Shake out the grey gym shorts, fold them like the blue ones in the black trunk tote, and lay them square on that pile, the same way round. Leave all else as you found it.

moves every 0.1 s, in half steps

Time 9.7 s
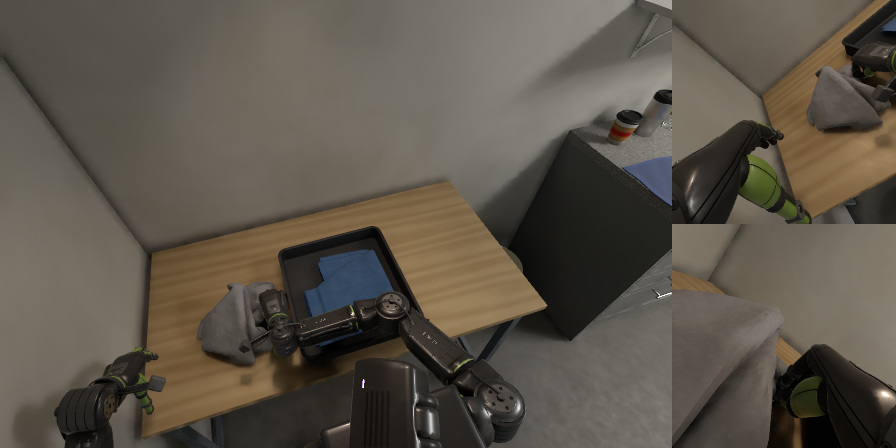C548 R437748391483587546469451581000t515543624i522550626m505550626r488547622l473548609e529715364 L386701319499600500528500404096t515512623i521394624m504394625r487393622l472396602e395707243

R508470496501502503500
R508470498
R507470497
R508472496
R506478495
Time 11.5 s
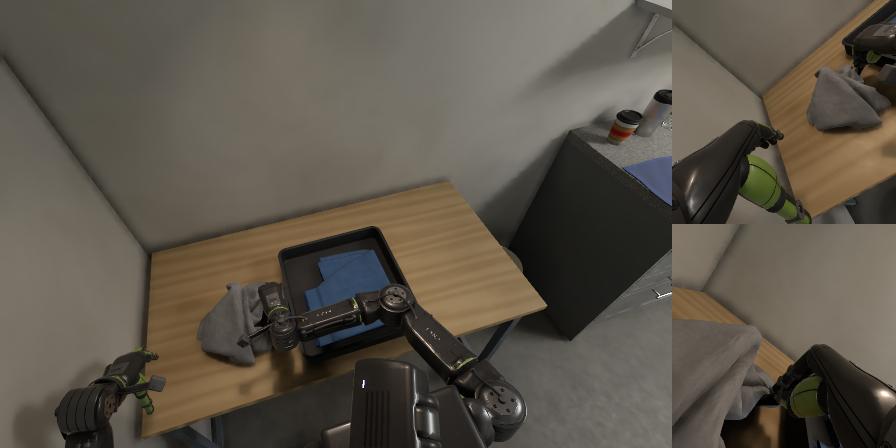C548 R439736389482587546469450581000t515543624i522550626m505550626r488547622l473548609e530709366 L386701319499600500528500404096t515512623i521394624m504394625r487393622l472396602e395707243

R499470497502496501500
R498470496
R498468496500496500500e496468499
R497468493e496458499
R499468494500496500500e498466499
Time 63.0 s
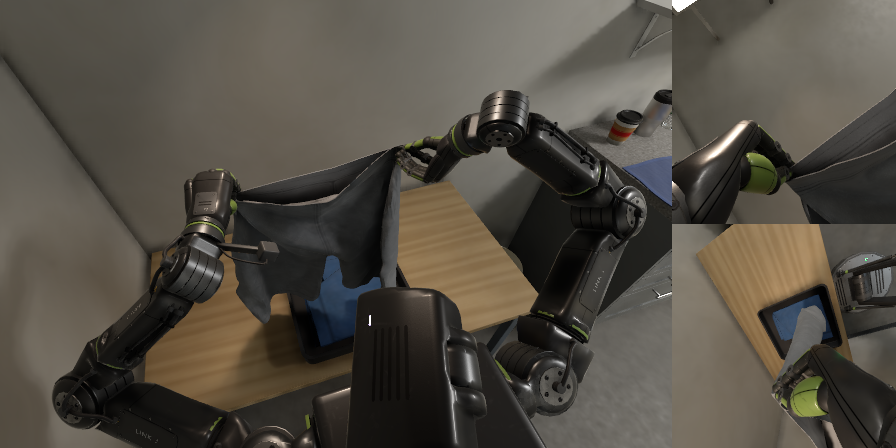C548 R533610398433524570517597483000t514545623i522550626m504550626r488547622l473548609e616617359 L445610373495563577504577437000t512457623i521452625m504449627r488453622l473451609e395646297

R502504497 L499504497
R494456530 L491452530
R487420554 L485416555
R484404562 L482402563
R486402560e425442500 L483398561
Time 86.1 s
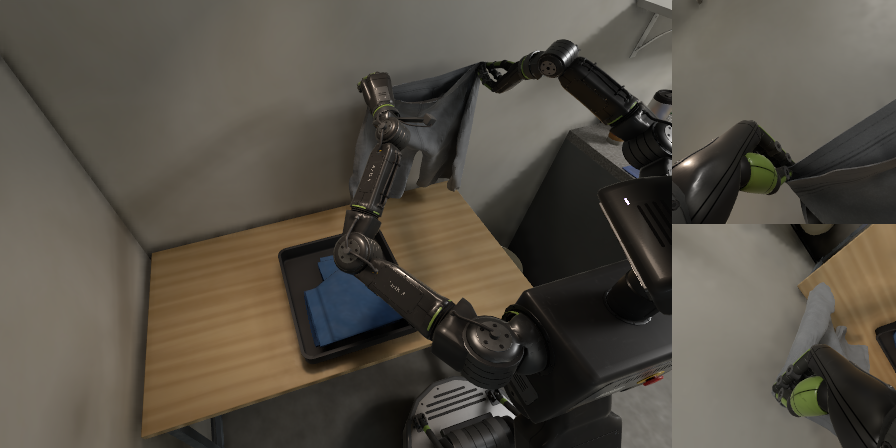C548 R608619507453497588499600503000t514545623i522551626m504551626r488547622l473548609e675625414 L521619483483547587509588454000t512457623i521452625m504449627r488453622l473451609e506657369

R511514498 L507514497
R511520498497500501500 L509518497
R514522497 L509520497501500498500
R514526497 L512526496
R517528497 L513528495
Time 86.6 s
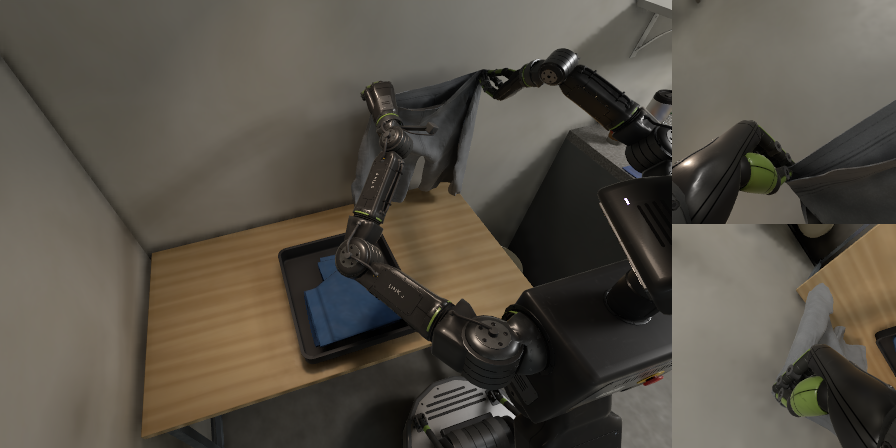C548 R611626508453498588499600502000t514545623i522551626m504551626r488547622l473548609e679628415 L524626483484547587509588454000t512457623i521452625m504449627r488453622l473451609e507662369

R518532495498500499500 L513532495
R518534495 L513532495
R514536493e519514501 L511534491
R513536492498502499500 L508536488
R508534488 L503534488
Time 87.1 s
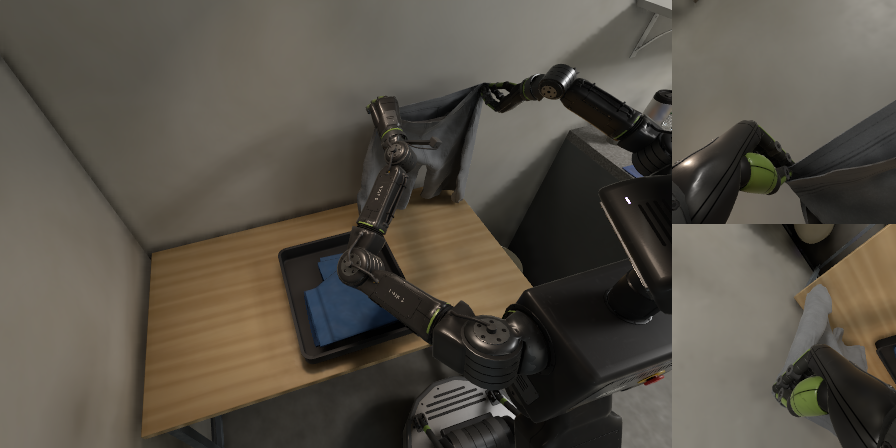C548 R614635507453499588500600501000t514545623i522551626m504551626r488547622l473548609e685633415 L527635482484547587509588454000t512457623i521452625m504449627r488453622l473451609e507670367

R506534487497500501500 L502532487
R507532483 L502530482500498500500
R507530478498500499500 L503532478
R508530474 L504530473e491522482
R509530472498500499500 L504528469
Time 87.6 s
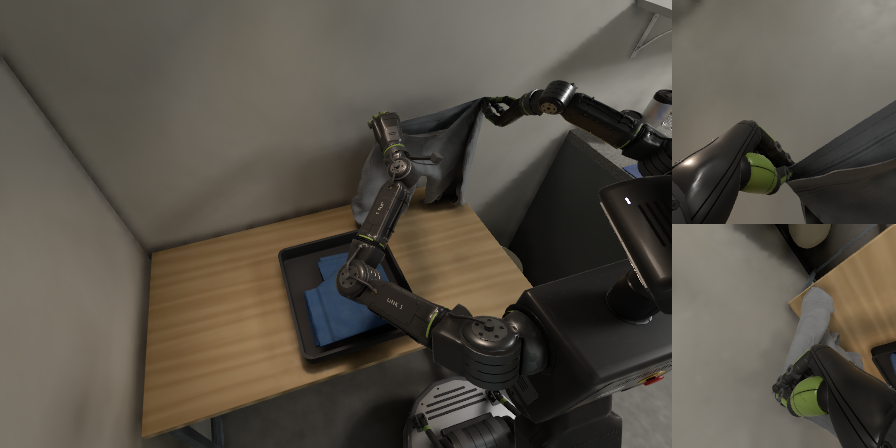C548 R616646502453501588501600499000t514545623i522551626m504551626r488547622l473548609e690637414 L529645477483547587509588454000t512457623i521452625m504449627r488453622l473451609e506677363

R510528468498498499500 L505528467
R511528466 L506528466
R512528465497500501500 L508528464
R511528462496500499500 L507528461
R513528460 L508526460
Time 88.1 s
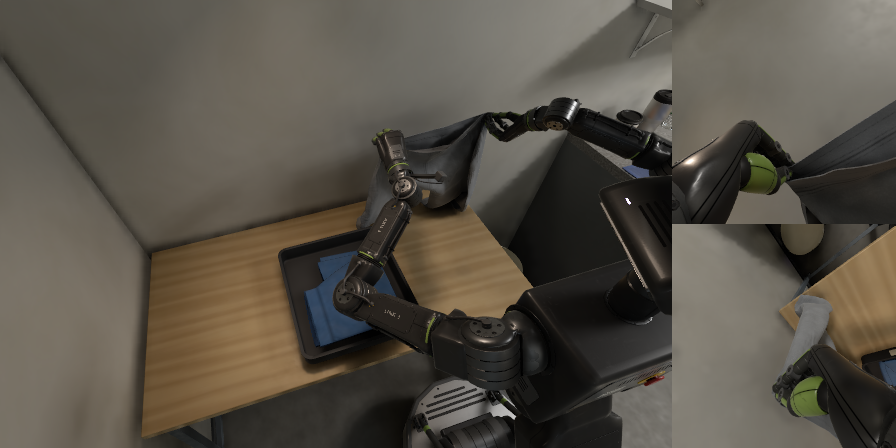C548 R618654493452504587501600497000t514545623i522551626m504551626r488547622l473548609e698640411 L531654468483547587509588454000t512457623i521452625m504449627r488453622l473451609e504684357

R512526457498500499500 L506526458
R512526457498500499500 L506526458e490518472
R513528460498498499500 L506526458e490518472
R513528460498498499500 L508526460e493520471
R513528460 L508528460e495520472
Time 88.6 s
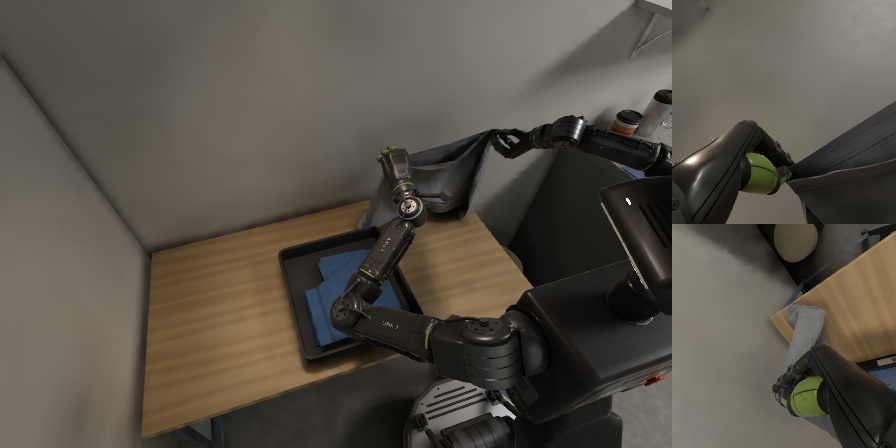C548 R621662483450505587503600495000t514545623i522551626m504551626r488547622l473548609e705644408 L534661458484547587509588454000t512457623i521452625m504449627r488453622l473451609e502690349

R511526462498500499500 L507526461e495518472
R511528462497500498500 L506528463e495518472
R510526463 L506526463
R511528466498500499500 L505528465
R511528466497498498500e518506488 L506528466498498499500
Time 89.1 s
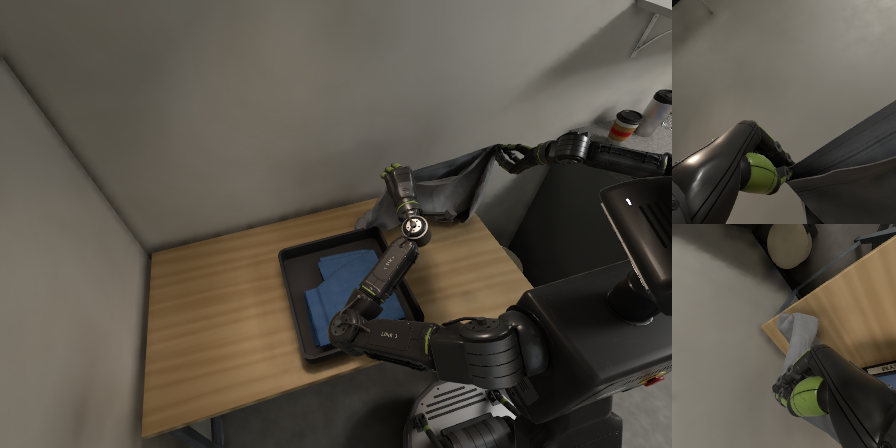C548 R623669475450507586504600494000t514545623i522551626m504551626r488547622l473548609e711646405 L536669450484547587509588454000t512457623i521452625m504449627r488453622l473451609e501695341

R512528465e519502486 L506528466
R510528463497500501500 L506528466
R509528465497500501500 L505528465
R509528465497498498500 L505526465
R509528465 L505526465
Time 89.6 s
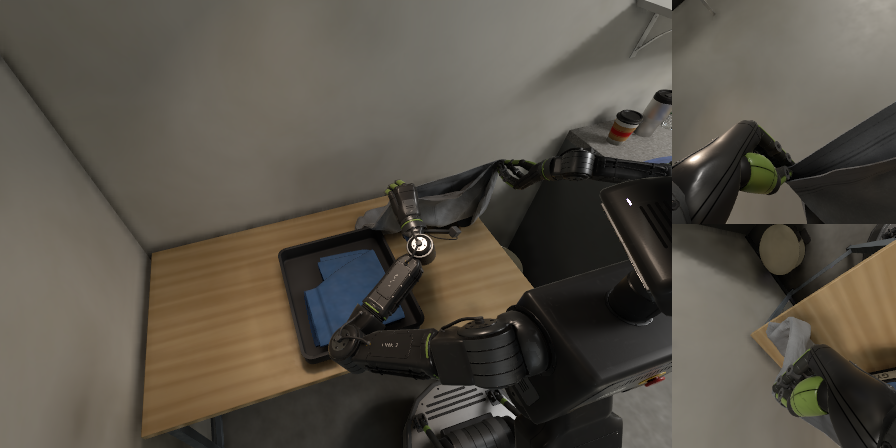C548 R626678465448510585505599491000t514545623i522551626m504551626r488547622l473548609e715648401 L539677441484547586509588453000t512457623i521452625m504449627r488453622l473451609e501700333

R511528466498498499500 L506528466
R511528466 L506528466498500499500e496506471
R512528465497500498500 L506528466
R510528463497500498500 L506526463
R509528465 L506528463
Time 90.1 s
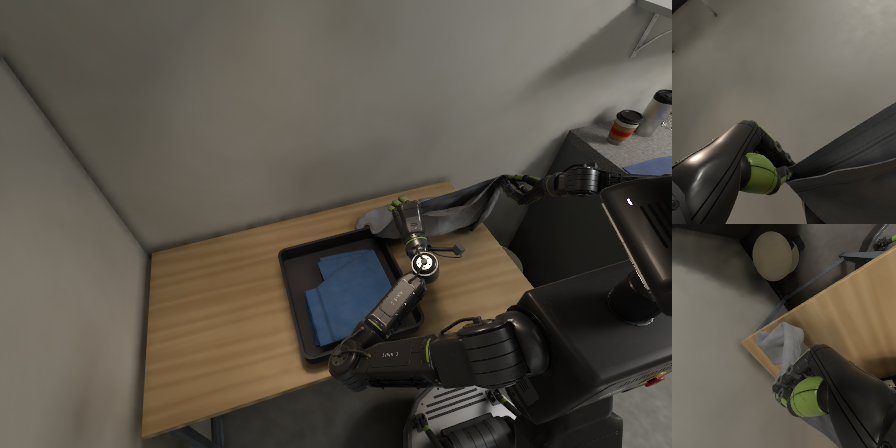C548 R628686457447512584506599490000t514545623i522551626m504551626r488547622l473548609e719651398 L541685432484548586509588453000t512457623i521452625m504449627r488453622l473451609e501703325

R509528465498498499500 L505528465
R510528463497498498500 L505528465497498501500
R510526463 L505526465
R509526465497500498500 L505526467e497502472
R508526467 L505526467
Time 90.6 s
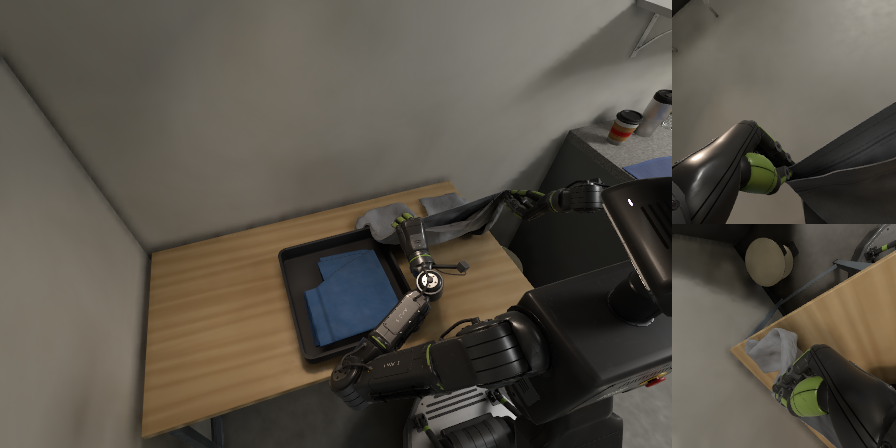C548 R630693448446515583508599488000t514545623i522551626m504551626r488547622l473548609e722654395 L543693423484549586510587452000t512457623i521452625m504449627r488453622l473451609e501705316

R509524470498498499500 L504524469
R507522471 L503522471
R508518474498500499500 L504518473
R506514477498500499500 L503516478
R506512480498500499500 L502514482498500499500
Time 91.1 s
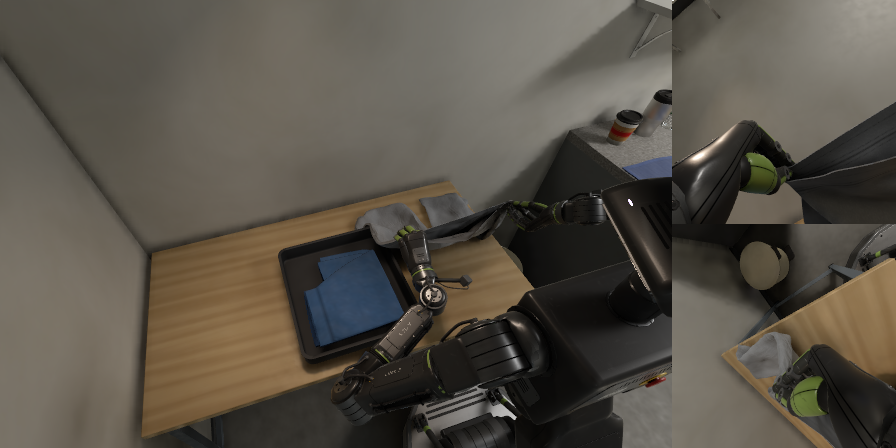C548 R631698442445516582509599487000t514545623i522551626m504551626r488547622l473548609e724656393 L545699417484549586510587452000t512457623i521452625m504449627r488453622l473451609e502706309

R505512482 L501510484
R505510486497500501500 L501508484
R503506488 L499506487
R504504491498500499500 L498504492
L499502494
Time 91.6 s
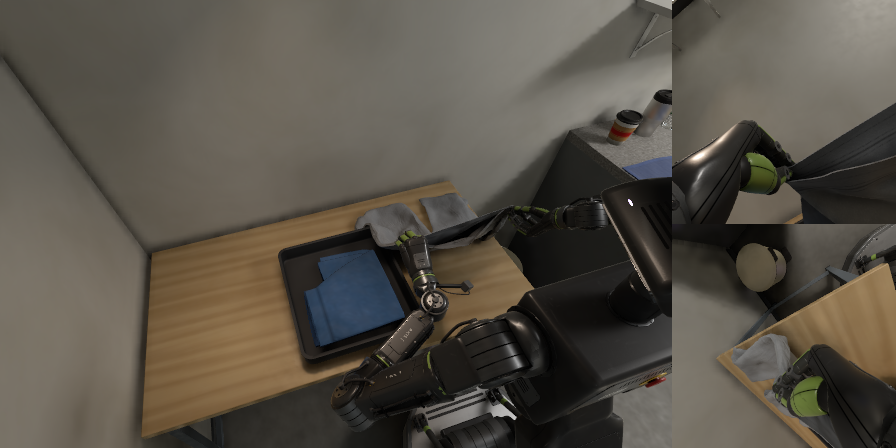C548 R632701439445517582509599486000t514545623i522551626m504551626r488547622l473548609e725657392 L545701414484550585510587451000t512457623i521452625m504449627r488453622l473451609e502706306

R503500495
hold
L498498496
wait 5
R501498498
L498498499
R500498500 L497498501 B499500500
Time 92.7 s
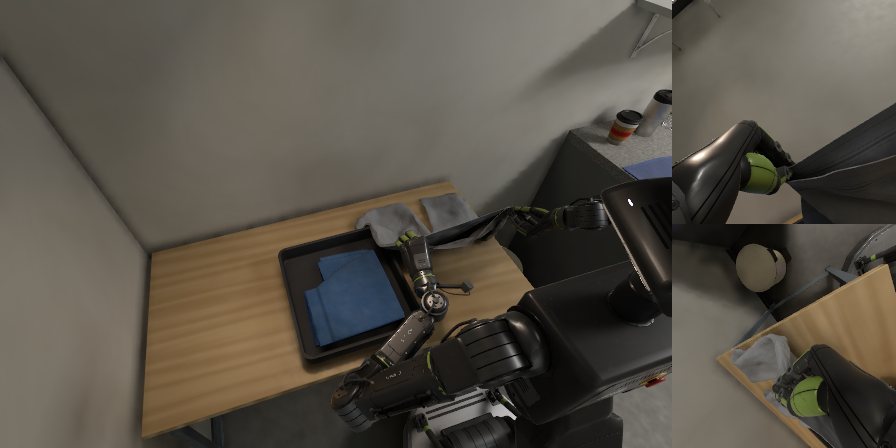C548 R632701439445517582509599486000t514545623i522551626m504551626r488547622l473548609e725657392 L546701414484550585510587451000t512457623i521452625m504449627r488453622l473451609e502706306

R499498502 L496498502 B497500500
R501498503 L495498504 B496500500
R499496504 L497498505 B496500500
R500498507 L497498508 B495500500
R498498511 L495498511 B493500500
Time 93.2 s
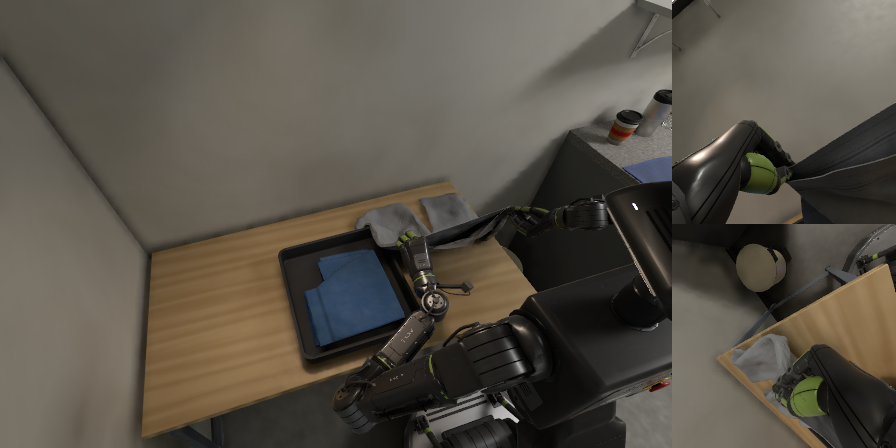C548 R632701439445517582509599486000t514545623i522551626m504551626r488547622l473548609e725657390 L546701414484550585510587451000t512457623i521452625m504449627r488453622l473451609e503707305

R498498511 L494498513 B493500500
R497498512 L494496513 B492500500
R497498515 L493498514e496496517 B491500500
R496498517 L493498517 B490500500
R496496517 L493498517 B490500500
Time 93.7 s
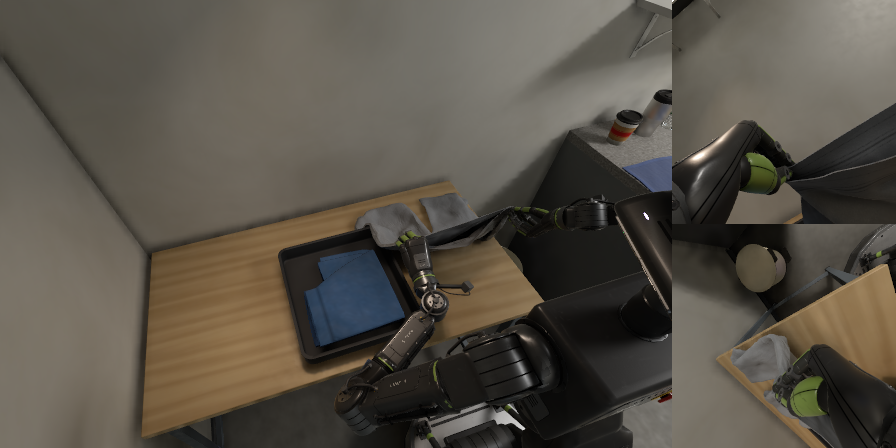C548 R632701439445517582509599486000t514545623i522551626m504551626r488547622l473548609e724657388 L546701414484550585510587451000t512457623i521452625m504449627r488453622l473451609e504706304

R495496518 L492498519 B489500500
R495498521 L493498522 B488500500
R494498523 L491498523 B487500500
R494496523 L491498523 B486500500
R493496524 L490496525 B486500500
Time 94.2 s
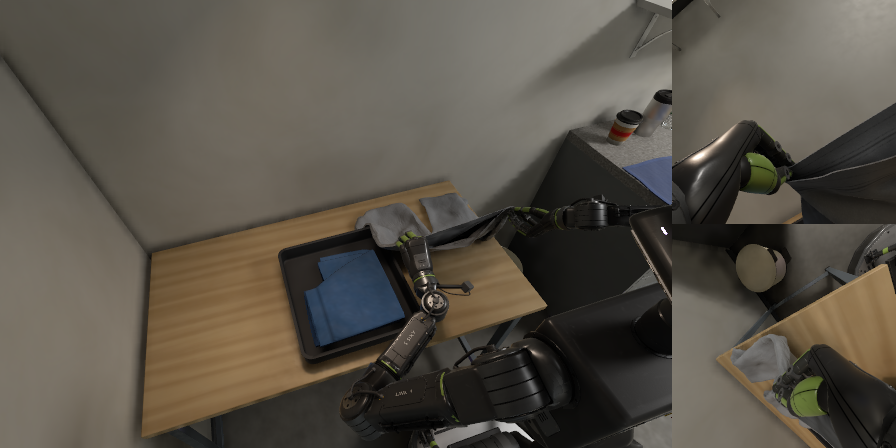C548 R632701439445517582509599486000t514545623i522551626m504551626r488547622l473548609e724657384 L546701414484550585510587451000t512457623i521452625m504449627r488453622l473451609e506707302

R495496525 L490496525 B486500500
R494498527 L491498528 B485500500
R493498529 L491498528 B484500500
R494496527 L491498528 B484500500
R492496526e483492515 L490498529 B484500500
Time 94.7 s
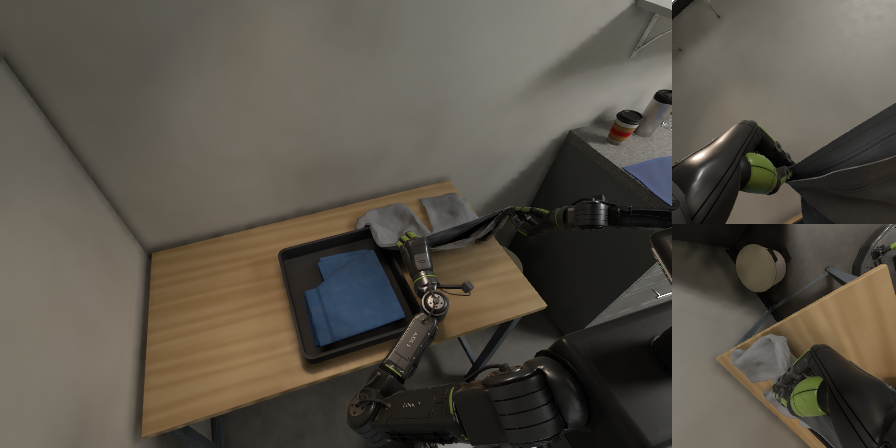C548 R632701439445517582509599486000t514545623i522551626m504551626r488547622l473548609e723657379 L546701414484550585510587451000t512457623i521452625m504449627r488453622l473451609e510708299

R493498529 L490498529 B483500500
R491498530 L489498531e499494526 B483500501
R493498529 L490498529 B483500501
R491498530 L489496531 B483500500
R491498530 L490496532 B483500500
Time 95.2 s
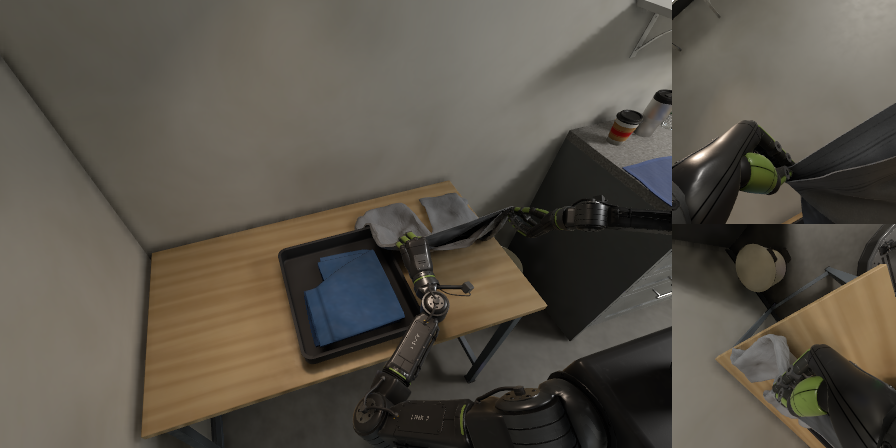C548 R632701439445517582509599486000t514545623i522551626m504551626r488547622l473548609e721656374 L545701414484550585510587451000t512457623i521452625m504449627r488453622l473451609e513707297

R491496530 L490496532 B483500500
R491496530 L490498529 B483500500
R491496530 L490498529 B483500500
R493498529 L490498529 B483500500
R493498529 L489496531 B483500500
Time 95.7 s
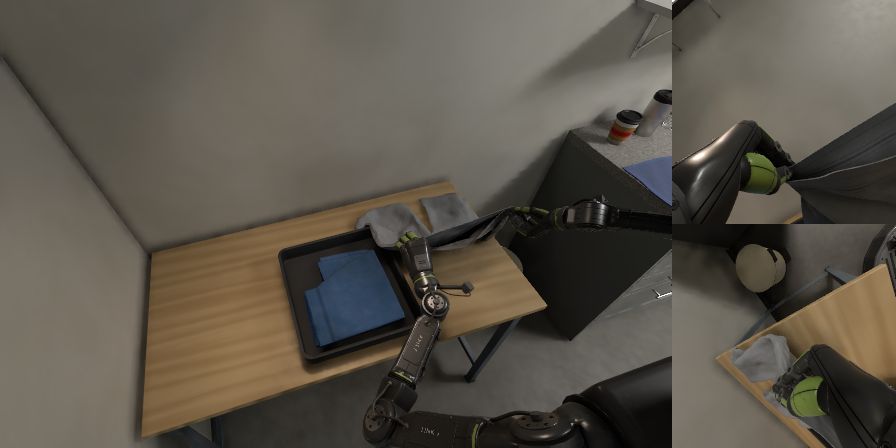C548 R632701439445517582509599486000t514545623i522551626m504551626r488547622l473548609e718656369 L545701413484550585510587451000t512457623i521452625m504449627r488453622l473451609e518707294

R491496528 L491496530 B483500500
R493496529 L491496530 B483500500
R493498529 L491498528e505492525 B484500500
R492496526 L491496528 B485500500
R493496524 L489498527 B485500500
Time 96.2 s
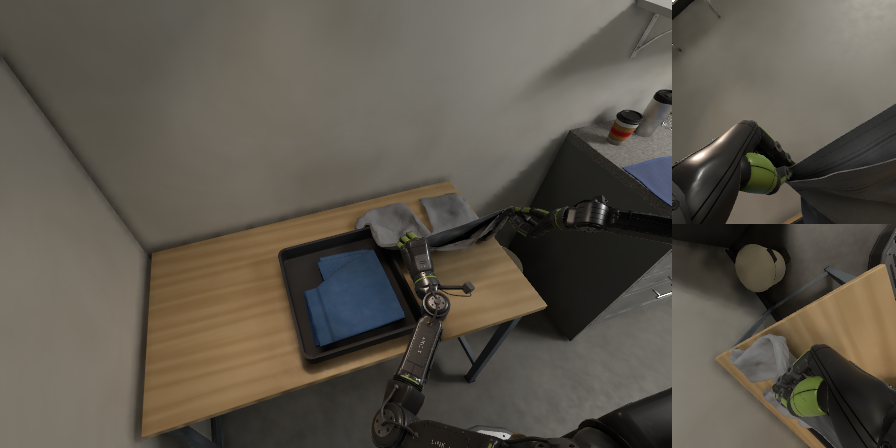C548 R632701438445517582509599486000t514545623i522551626m504551626r488547622l473548609e715656363 L545701413484550585510587451000t512457623i521452625m504449627r488453622l473451609e523706291

R493498524 L490498525 B485500500
R494496523 L493496524 B486500500
R494496523 L491494523 B487500500
R493498522 L493496522 B488500500
R494498520 L493498522 B488500500
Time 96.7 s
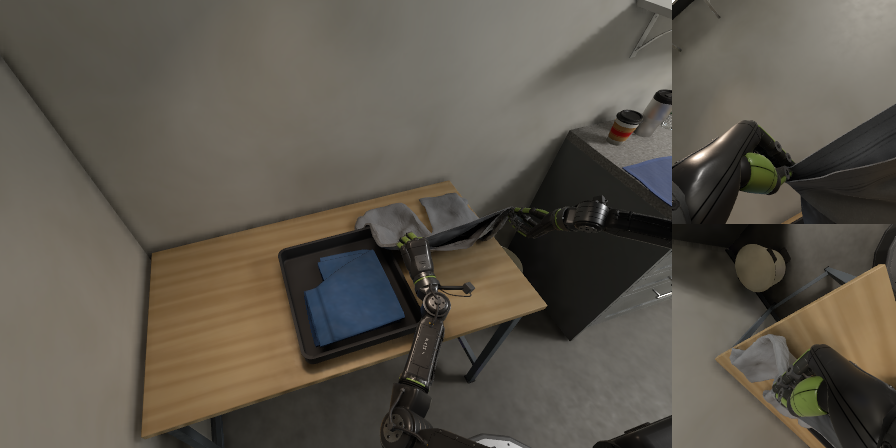C548 R632701438445517582509599486000t514545623i522551626m504551626r488547622l473548609e712656358 L545701413484550585510587451000t512457623i521452625m504449627r488453622l473451609e527705289

R495498518 L494498520 B489500500
R496496517 L493496517 B489500500
R497496515 L494496515 B490500500
R497496512 L495496514 B491500500
R495498511 L495496511 B492500500
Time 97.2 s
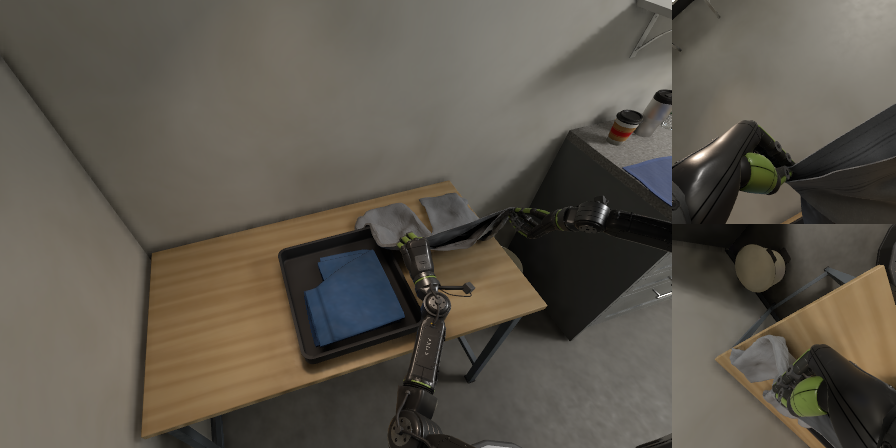C548 R632701438445517582509599486000t514545623i522551626m504551626r488547622l473548609e710656354 L545701413484550585510587451000t512457623i521452625m504449627r488453622l473451609e531705288

R497498512 L495498511 B493500500
R499498509 L496498509 B494500500
R498498506 L498496506e500492510 B495500500
R497498505 L497496505 B496500500
R498496503 L496496502 B497500500
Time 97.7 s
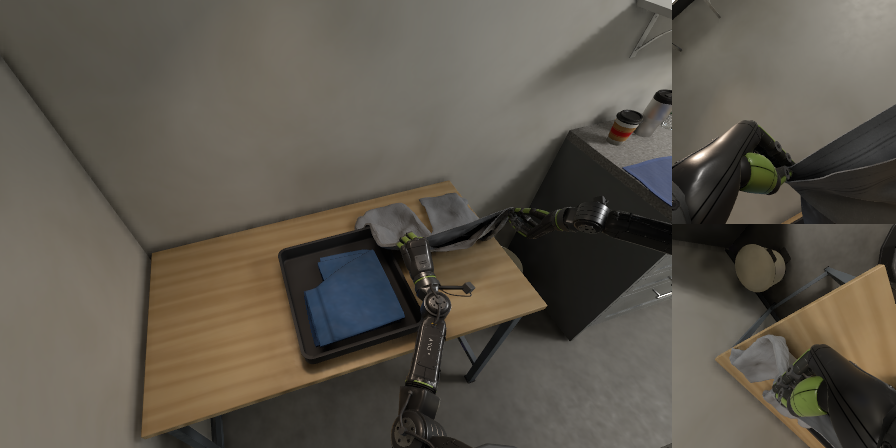C548 R632701438445517582509599486000t514545623i522551626m504551626r488547622l473548609e708657352 L545701413484550585510587451000t512457623i521452625m504449627r488453622l473451609e532703287

R501498503 L499498502 B497500500
hold
hold
L499498497
hold
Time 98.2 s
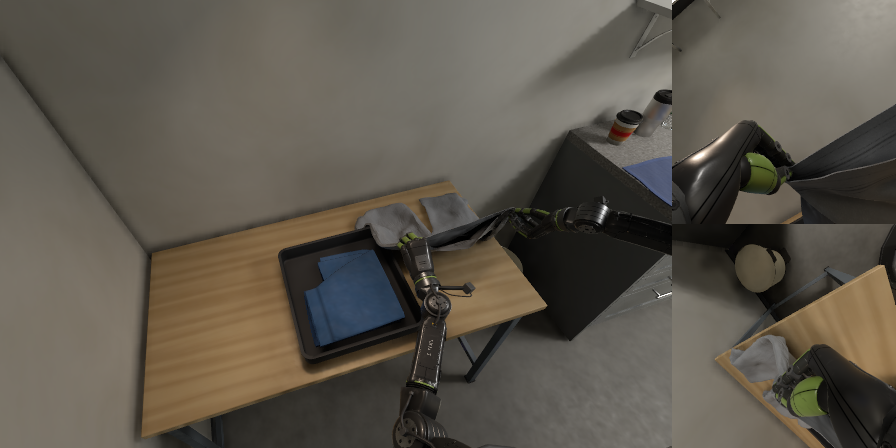C548 R632701438445517582509599486000t514545623i522551626m504551626r488547622l473548609e708657352 L545701413484550585510587451000t512457623i521452625m504449627r488453622l473451609e533703287

hold
hold
hold
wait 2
R501498496 L501498496
R502500494 L502500494
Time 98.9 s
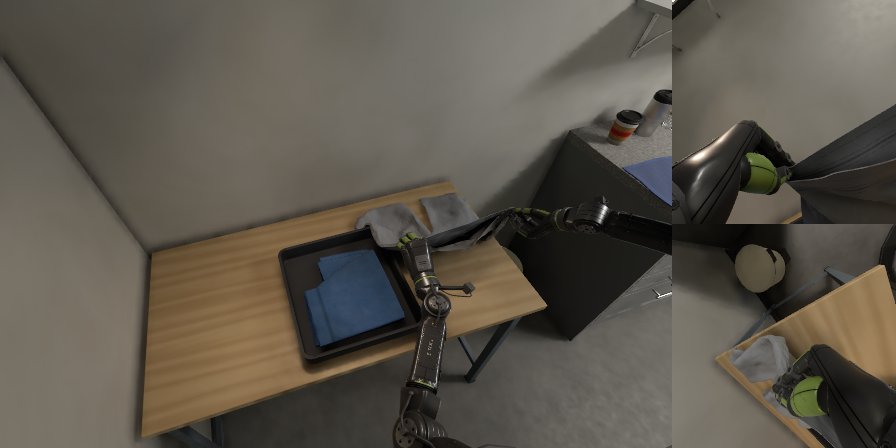C548 R632701438445517582509599486000t514545623i522551626m504551626r488547622l473548609e708657352 L546701413484550585510587451000t512457623i521452625m504449627r488453622l473451609e533703287

R502504489 L501502491
R505506486 L501504488500500500500
R506508485 L503506485498500499500
R506512480498502499500 L504510481497500501500
R507516476 L504514476497500501500
